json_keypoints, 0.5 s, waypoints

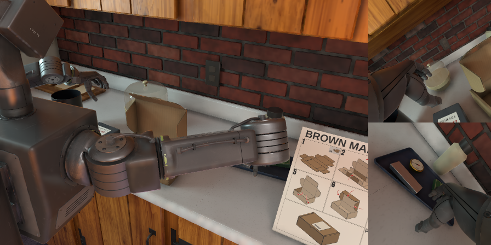R 608 -389 939, -10 -4 -99, 99 -6 -10, 70, tips 13 -2 105, 18 81 106, 3 81 105, -11 81 102, -24 81 89. L 537 198 1146, 35 -23 -91, -93 6 -37, 54, tips 12 -6 105, 18 -72 106, 3 -73 106, -10 -73 102, -23 -75 91. Base. Camera -331 -542 1589, 81 38 -46, 42 -91 0
{"right": {"points": [620.1, -383.2, 1058.7, 562.9, -385.6, 944.0, 652.5, -391.4, 934.9], "thumb": [12.7, -2.0, 104.6], "index": [17.7, 81.1, 105.7], "middle": [3.4, 80.5, 105.1], "ring": [-10.8, 80.7, 102.1], "little": [-23.5, 81.4, 89.2]}, "left": {"points": [494.1, 225.3, 1254.8, 502.5, 199.8, 1132.2, 570.6, 195.7, 1159.7], "thumb": [12.4, -6.3, 104.8], "index": [18.1, -72.1, 105.7], "middle": [2.9, -72.7, 105.5], "ring": [-10.4, -72.7, 102.0], "little": [-22.9, -74.6, 91.4]}, "base": [0.0, 0.0, 0.000]}

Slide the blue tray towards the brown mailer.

{"right": {"points": [610.6, -387.2, 1038.7, 553.3, -389.7, 924.1, 642.7, -395.6, 914.9], "thumb": [12.9, -2.1, 104.6], "index": [17.5, 80.4, 105.8], "middle": [3.4, 79.9, 105.1], "ring": [-10.8, 80.6, 102.0], "little": [-23.4, 81.3, 89.6]}, "left": {"points": [494.9, 225.5, 1254.3, 503.2, 200.0, 1131.7, 571.3, 196.0, 1159.2], "thumb": [12.4, -6.4, 105.0], "index": [18.1, -72.3, 105.7], "middle": [2.9, -72.9, 105.5], "ring": [-10.4, -72.9, 102.0], "little": [-22.9, -74.6, 91.3]}, "base": [0.1, 0.0, 0.000]}
